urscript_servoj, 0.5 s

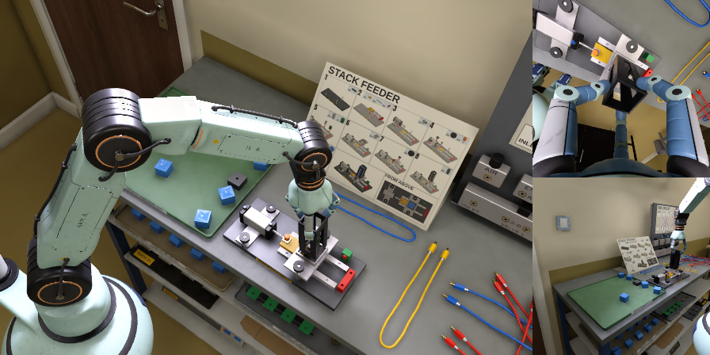R joints 40 20 95 3 56 51, 398 -335 1100, 5 -7 -100, -5 -100 7, 45, tips 0 -26 145, 29 17 146, -29 17 147. Torso joints 310. Base. Camera -181 -621 2104, 49 35 -80, 57 -82 -1
servoj([0.6976, 0.3521, 1.6532, 0.0440, 0.9846, 0.8982])
rq_move(173)
set_thumb([0.000, -0.026, 0.145])
set_index([0.029, 0.017, 0.146])
set_middle([-0.029, 0.017, 0.147])
set_torso([0.310])
set_base([0.000, 0.000, 0.0000])

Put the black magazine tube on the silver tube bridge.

servoj([0.6840, 0.2986, 1.7617, 0.0204, 0.8647, 0.9308])
rq_move(201)
set_thumb([0.000, -0.021, 0.143])
set_index([0.004, 0.011, 0.137])
set_middle([-0.004, 0.012, 0.138])
